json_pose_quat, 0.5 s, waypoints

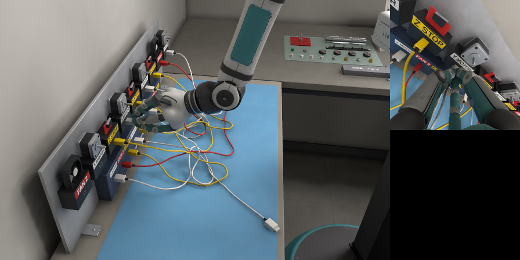R 763 -91 153, 85 -32 -42, -41 -90 -13, 6, tips 0 -9 149, 9 -1 150, 5 10 151, -7 9 149, -11 -4 149. Camera 723 708 688, -10 -80 -59, -99 14 -1
{"arm": {"position": [0.763, -0.091, 0.153], "rotation": [0.058, 0.816, -0.213, 0.535], "gripper": 0.006, "thumb": [0.000, -0.009, 0.149], "index": [0.009, -0.001, 0.150], "middle": [0.005, 0.010, 0.151], "ring": [-0.007, 0.009, 0.149], "little": [-0.011, -0.004, 0.149]}}

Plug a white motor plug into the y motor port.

{"arm": {"position": [0.751, -0.087, 0.155], "rotation": [0.059, 0.792, -0.208, 0.571], "gripper": 0.010, "thumb": [0.000, -0.015, 0.147], "index": [0.014, -0.005, 0.147], "middle": [0.009, 0.012, 0.147], "ring": [-0.008, 0.010, 0.145], "little": [-0.013, -0.004, 0.144]}}
